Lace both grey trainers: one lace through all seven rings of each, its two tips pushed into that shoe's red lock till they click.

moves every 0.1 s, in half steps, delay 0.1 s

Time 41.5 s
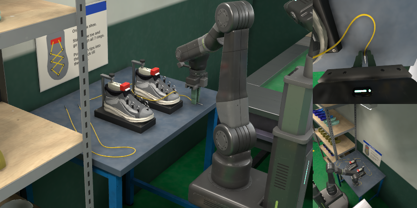C525 R547709701500600500557500582014e567595631

hold
R498502500500500500486
hold
hold
hold
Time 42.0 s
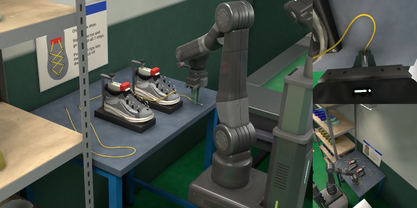C525 R547709701500600500557500582014e567595631

R500502500
hold
R500494500502506502500
R498480500502520504500
R496464500503540508500
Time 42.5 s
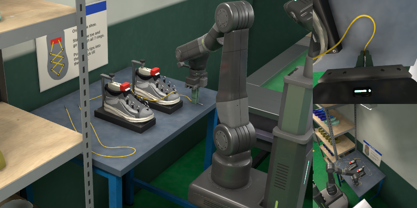C525 R547709702499600500558500581004e567595630

R492450499503558512500
R486444499500570516500
R478446500500578520500
R472454501498580522500
R468462501496580524500
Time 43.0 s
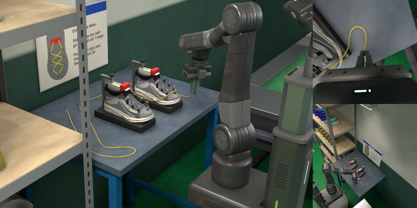C525 R543696702488599505592509539004e573593621

R464468502496580524500
R462470500494580523500
R464474500494574521500
R468480499496564520500
R472490495497546514500
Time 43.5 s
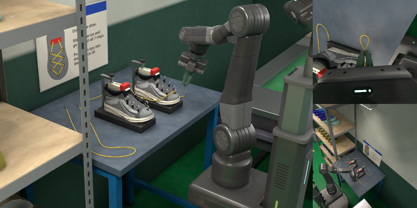C525 R534688702475596515590529467004e577593614

R477500488497526508500
R483506488500512504500
hold
R498500498
hold
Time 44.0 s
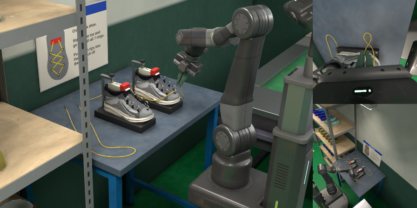C525 R529687700472594520577534446004e579593611

hold
hold
R495500491
R490498483
R486498478
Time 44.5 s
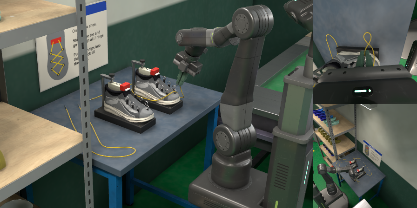C525 R528687700472594520577534447004e579593611

R484500478
R484500478
R488500479
R493500487
hold
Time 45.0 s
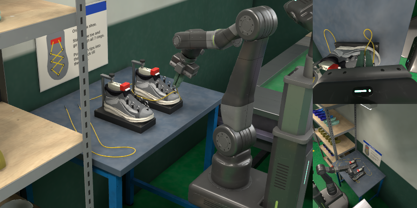C525 R524687694472594520577534447004e582594608

hold
hold
R500500500500500500510
R500500500500500500509
hold
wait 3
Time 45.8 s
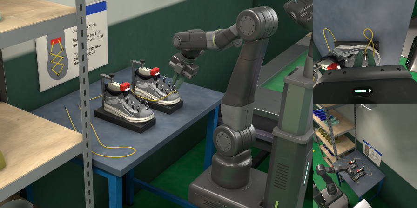C525 R524687693472594520577534447014e582594608

R500496498
R502484496498500502500
R505474492496498502500
R500480484487494505500
R489492475477492510500
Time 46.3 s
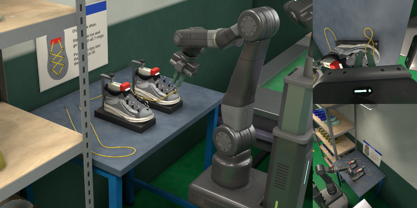C525 R525684693471594518577534447013e583594607

R482504478477492512500
R480516482481492510500
R485522490489496505500
R490522497
R494514497
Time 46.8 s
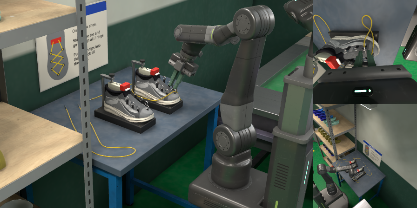C525 R521686688463593501578531446013e579593611

hold
R500500500
hold
R500500500500500500487
hold
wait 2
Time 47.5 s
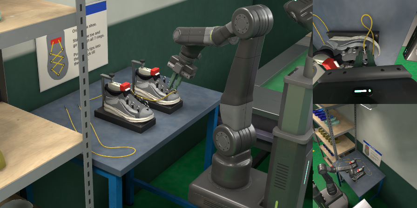C525 R520688688463593500578531446013e578593612

hold
hold
R498498498
R493492487500498500500
R488482477502496500500
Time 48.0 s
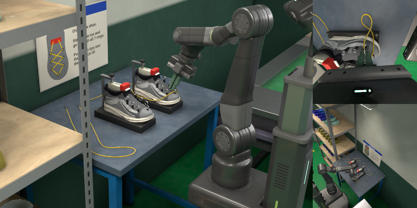C525 R520687687463593500578531446004e579593611

R489464475508492499500
R488442477512486497500
R477420471515480495500
R461404466515478493500
R450392461517476494500
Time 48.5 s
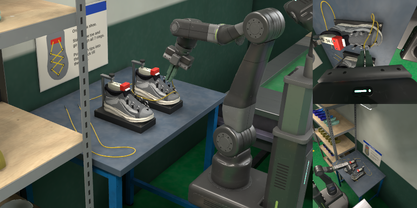C525 R515672680466594505585533459004e586594604

R444386458517476494500
R442384458517476494500
R444386458517476494500
R444386458517476494500
R446390460517476494500
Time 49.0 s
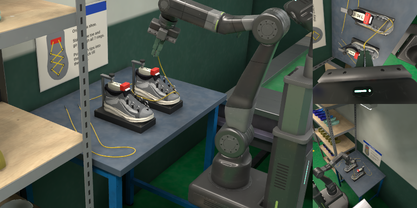C525 R500641669470594514594532485004e593595606

R453406467513480493500
R462428474511484495500
R476460483508486497500
R487490493504484496500
R500526502503478494500
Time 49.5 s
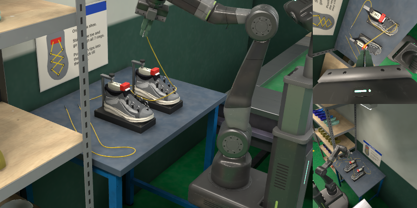C525 R490622661472594519596528504004e587594612

R507560509503472490500
R515592512503460486500
R519614514504450484500
R522628518506444483500
R524632519506442483500
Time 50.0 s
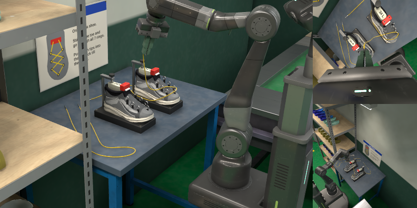C525 R493644664477596513591517539004e587594611

R526634517504442482500
R529632511504444480500
R534624501504454482500
R541612490499468486500
R548602479497480488500
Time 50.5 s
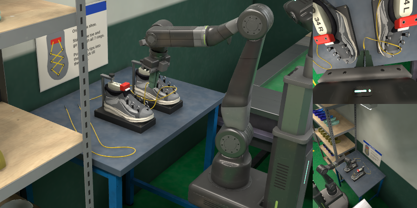C525 R501680666488599507563502578004e582593613

R551594471495488487500
R554586465493494489500
R556580464493500489500
R550562467495500491500
R541544470496500496500
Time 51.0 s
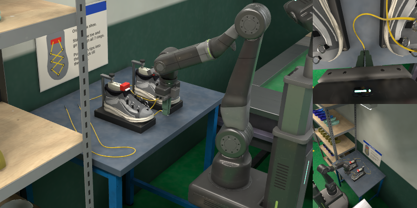C525 R516704658498600501557500582004e579593614

R535524475498500498500
R526512481
R515504489
hold
hold
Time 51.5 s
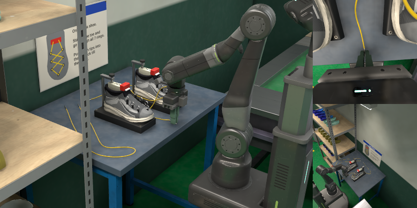C525 R523709653500600500557500582004e583594612

hold
R500500500500500500510
hold
hold
hold
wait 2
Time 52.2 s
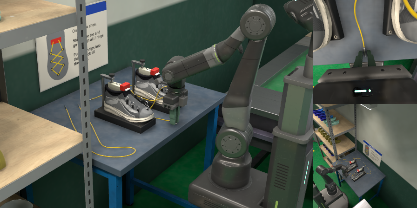C525 R523709653500600500557500582014e583594612

R493500505
R480500514
R474502517
R476504516
R485504512
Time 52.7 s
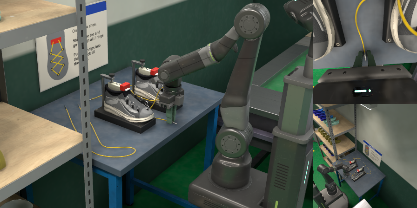C525 R519709656500600500557500582014e579593614

R491502507
hold
hold
hold
hold
